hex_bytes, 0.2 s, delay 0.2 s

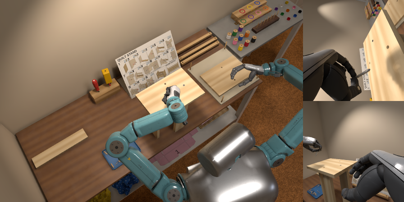R 414 1170 806, -68 55 -48, -70 -32 63, 38, tips 15 20 124, 21 73 125, 4 73 125. L 40 1124 696, -53 75 40, -42 18 -89, 0, tips 17 -38 106, 20 -52 108, 6 -45 63. Base. Camera 2397, -2 86 51, 100 2 0

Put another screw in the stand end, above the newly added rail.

80080080080080080099C8008008008008008008008008008D77167B081B57991EFFF800800800800800800800800800800800800
